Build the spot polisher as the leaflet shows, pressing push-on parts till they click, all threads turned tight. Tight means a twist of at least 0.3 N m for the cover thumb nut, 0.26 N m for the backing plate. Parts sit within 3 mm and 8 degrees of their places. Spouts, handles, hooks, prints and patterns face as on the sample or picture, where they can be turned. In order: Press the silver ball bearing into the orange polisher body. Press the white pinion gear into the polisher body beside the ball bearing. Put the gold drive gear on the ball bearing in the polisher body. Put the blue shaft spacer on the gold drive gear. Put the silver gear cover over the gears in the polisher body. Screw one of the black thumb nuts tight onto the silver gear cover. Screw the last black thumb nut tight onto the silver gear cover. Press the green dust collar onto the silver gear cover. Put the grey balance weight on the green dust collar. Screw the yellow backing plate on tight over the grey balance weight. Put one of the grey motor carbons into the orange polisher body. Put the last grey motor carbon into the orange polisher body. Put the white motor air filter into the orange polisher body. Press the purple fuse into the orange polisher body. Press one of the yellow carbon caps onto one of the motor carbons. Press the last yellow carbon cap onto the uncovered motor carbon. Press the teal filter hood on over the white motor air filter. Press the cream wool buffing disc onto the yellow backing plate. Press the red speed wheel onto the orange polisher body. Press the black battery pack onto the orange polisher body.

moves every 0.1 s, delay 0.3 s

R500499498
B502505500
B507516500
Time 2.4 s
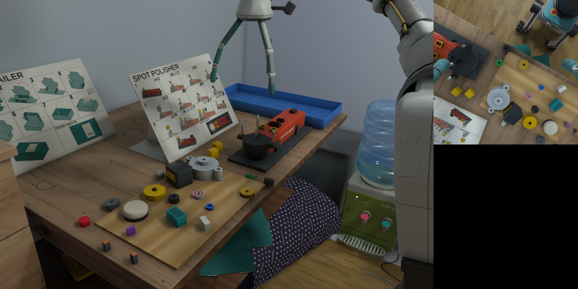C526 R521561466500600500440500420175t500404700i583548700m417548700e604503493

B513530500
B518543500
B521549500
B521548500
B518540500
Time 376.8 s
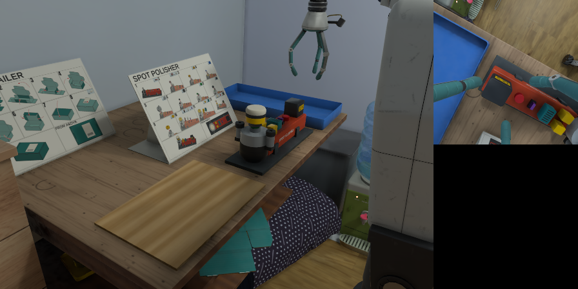C526 R581578550500600500441500420079t500454699i540523699m460523699e629515475

hold
hold
R500499499
hold
hold
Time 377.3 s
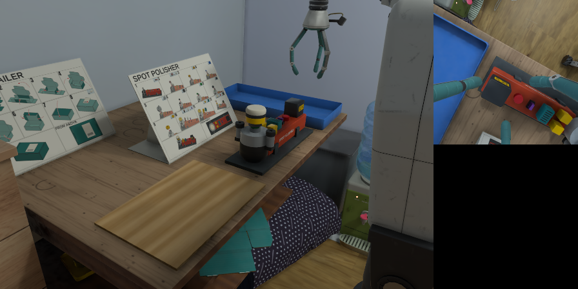C526 R581578550500600500441500419079t500454699i540523699m460523699e629515475

R500499498
hold
hold
hold
hold
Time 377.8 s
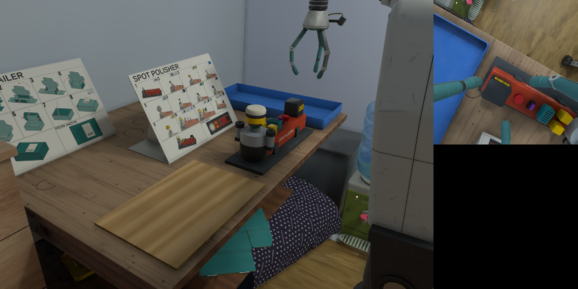C526 R581578550500600500441500419079t500454699i540523699m460523699e629515475

done
